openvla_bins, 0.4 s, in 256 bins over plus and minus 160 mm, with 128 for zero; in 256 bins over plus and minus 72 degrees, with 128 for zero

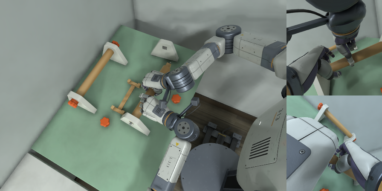R 35 -19 842, 2 35 94, -88 -44 19, 19, tips 16 22 124, 15 69 125, 6 44 68, -10 40 60, -20 38 54. L 21 26 799, -27 -9 96, 78 56 27, 38, tips 15 -10 124, 15 -84 125, 6 -43 74, -10 -40 66, -21 -39 60. Base. Camera 1653, -5 -43 -90

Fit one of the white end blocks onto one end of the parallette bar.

128 128 128 128 128 128 11 128 128 128 128 128 128 128 128 128 128 128 128 128 128 128 121 126 145 128 130 132 71 128 124 128 128 134 128 128 128 128 128 128 128 128 128 128 128 128 128
